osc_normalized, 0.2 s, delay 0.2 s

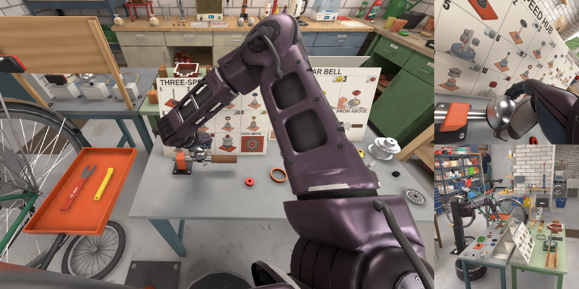R 497 -157 99, 0 0 -100, 49 -87 -1, 51, tips 7 8 104, 21 71 105, 5 71 105, -9 36 47, -18 35 43. Base. Head -27 47. Camera 122 -38 551, 61 -31 -73, -45 -89 0

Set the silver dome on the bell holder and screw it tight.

[-0.003, 0.002, 0.001, 0.007, -0.005, -0.097, 0.15, 0.014, 0.002, -0.002, 0.000, 0.000, 0.000, 0.000, 0.000, 0.000, 0.000, 0.000, 0.000, 0.000, 0.000, 0.000, 0.000, 0.000, 0.000, 0.000, 0.000]
